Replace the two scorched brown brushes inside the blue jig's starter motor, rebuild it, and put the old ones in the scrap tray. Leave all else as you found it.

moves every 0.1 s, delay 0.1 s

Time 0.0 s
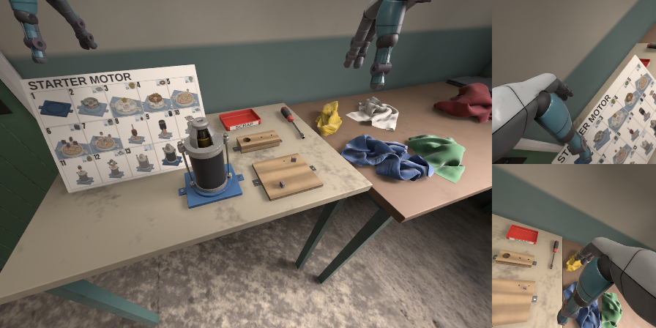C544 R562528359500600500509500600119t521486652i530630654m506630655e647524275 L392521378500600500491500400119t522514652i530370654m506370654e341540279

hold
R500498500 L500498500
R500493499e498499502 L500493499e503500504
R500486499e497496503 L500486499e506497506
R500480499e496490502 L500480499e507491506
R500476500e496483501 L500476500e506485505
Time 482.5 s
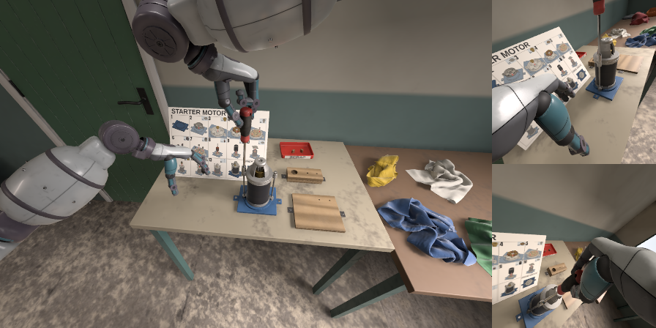C544 R496559363515599495593488536011t511537652i525580655m509555579e560479315 L449619361523595480434500424111t521508653i534377655m509376654e349599268

hold
R503500500500503499500
hold
hold
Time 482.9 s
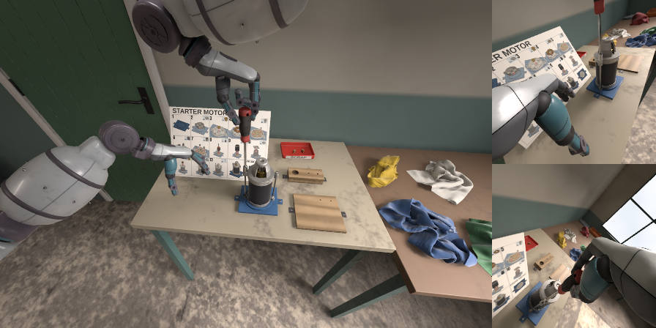C544 R496559363514599492598487514011t511537652i525580655m509555579e559480316 L449619361523595480434500424111t521508653i534377655m509376654e350599267

hold
R498500501
R498500501
hold
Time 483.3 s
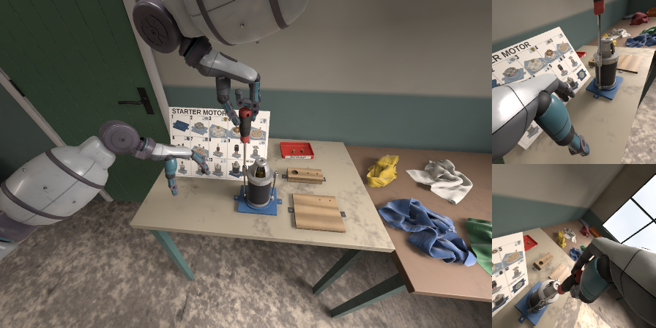C544 R496559363514599492598487514011t511537652i525580655m509555579e559480316 L449619361523595480435500424111t521508653i534377655m509376654e351599267

R500500500
hold
hold
R500500501500524500500e481493497
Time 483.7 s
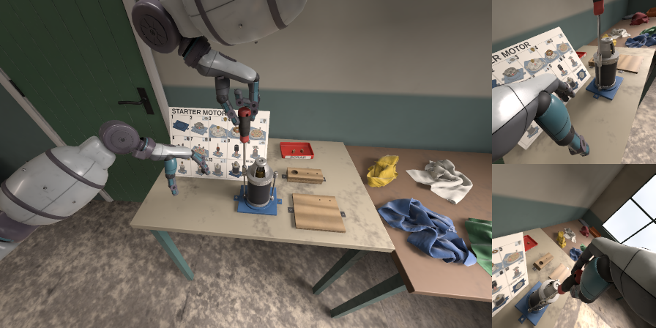C544 R496559363514599492598487514011t511537652i525580655m509555579e558480316 L449619361523595480435500424111t521508653i534377655m509376654e350599268

R501500501500545500500e466488495
R500500502500537499500
R499500502500516499500e488497498
hold
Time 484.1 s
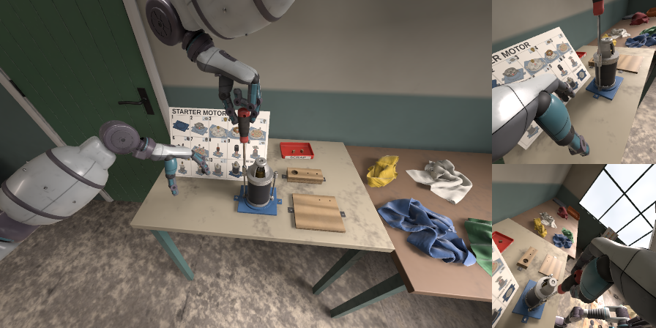C544 R496559363510599486595486472011t512537652i525580655m509555579e550477315 L449620361523595480435500424111t521508653i534377655m509376654e351599267

hold
R501496500500497500500e499494496
R500492501500495500500e497489493
R499489500500496500500e497488492
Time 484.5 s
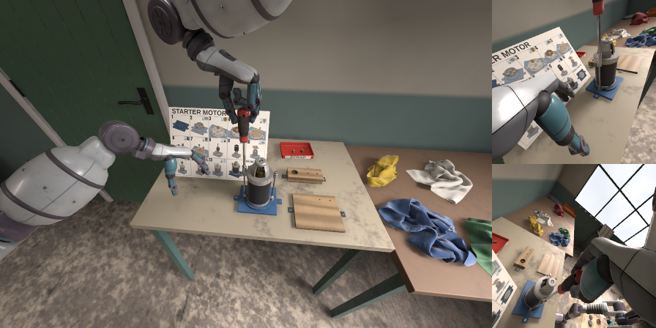C544 R496558363510599486596487474011t512537652i525580655m509555579e548475313 L449619361523595480435500424111t521508653i534377655m509376654e350599267

R500488499501495500500
R500492499500478500500
R500495499500458500500e516482488
R499499498500447499500e526480485
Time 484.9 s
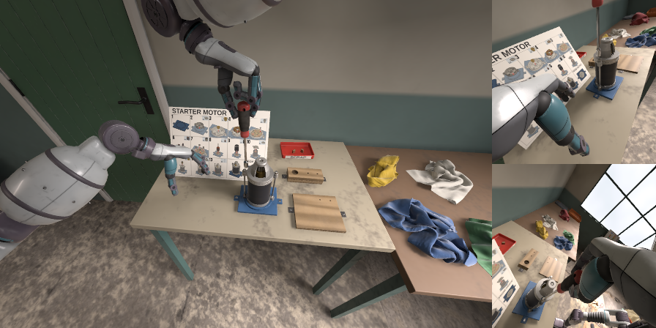C544 R496555363512599488599487495011t514536653i525580655m509555579e551470310 L449619361523595480435500424111t521508653i534377655m509376654e350599267

R499499497500444500500
R499500497500444500500
R500500497500444500500t507529490e565507494
R501501497500444501500e576520497
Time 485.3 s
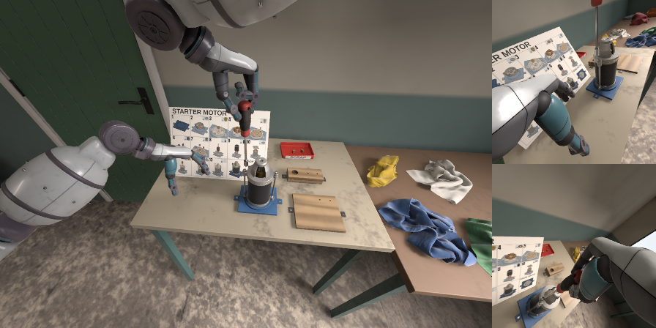C544 R496555363518598499580486558011t514536653i524580655m509555579e563466306 L449619361524595480435500424111t521508653i534377655m509376654e351599268

R502502498499444501500
R503501498500444501500e579522484
R502501496500444501500e578528481
R502501496499446502500e574532479
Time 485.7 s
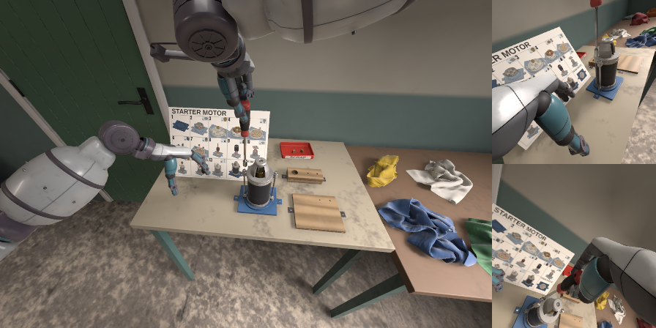C544 R496555362513598512506487599011t514536652i524580655m509555579e599476301 L449619361523595480435500424111t521508653i534377655m509376654e350599267

R502500498499449502500e565534480
R503501499499455502500
R503501500499462502500e538529488
R502501500499466502500t506529491
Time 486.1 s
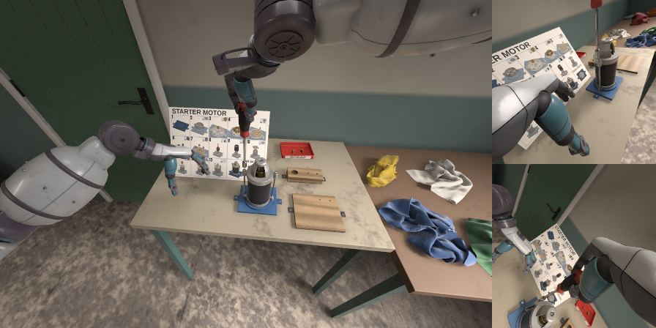C544 R496555361503598517443488581011t514536652i524580655m509555579e619488295 L449619361523595480435500424111t521508653i534377655m509376654e350599267

R501501499499467501500
R501501499499468501500
R501500500499469502500
R502501501499470502500e507537510
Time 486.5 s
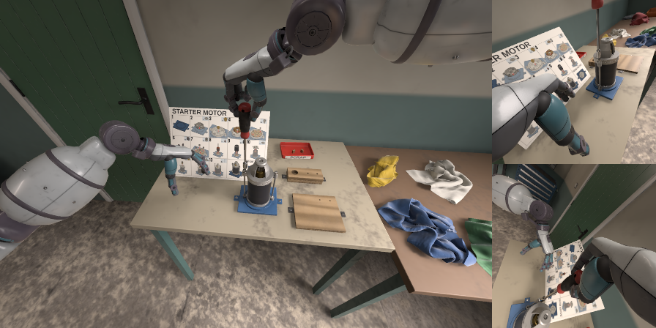C544 R496555361495599516413488548011t513536652i524580655m509555579e627499295 L449619361523595480435500424111t521508653i534377655m509376654e350599268

R501501501499477501500
R500500500499488501500
R499499499
hold
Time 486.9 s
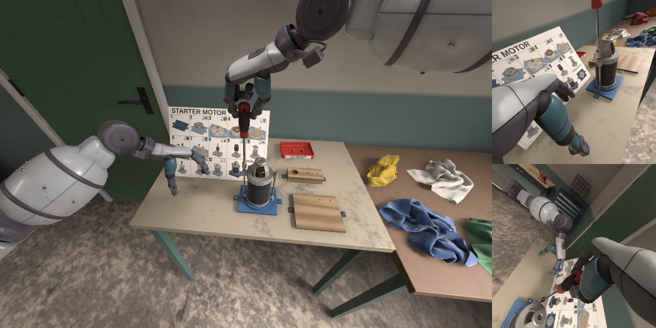C544 R496555361490598514404487524011t513536652i524580655m509555579e627506297 L449619361523595480435500424111t521508653i534377655m509376654e350598267

hold
hold
R500500501
hold
